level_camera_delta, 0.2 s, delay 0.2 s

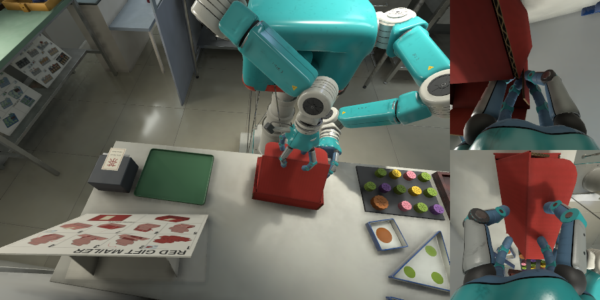R 180 550 309, -2 99 -12, 82 9 56, 65, tips 0 -39 123, 45 0 124, 0 40 123, -40 0 123. L 288 632 291, -32 12 -94, 81 55 -20, 1, tips 0 6 121, 10 0 124, 0 -8 122, -9 0 123. Base. Camera 732, -3 85 52, 100 4 0

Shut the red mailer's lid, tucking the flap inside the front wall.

R502493508502501500499t500500500i498500499m500499500r500500500 L500498500502501499499t501491494i482501488m505513492r515501492 B500500500
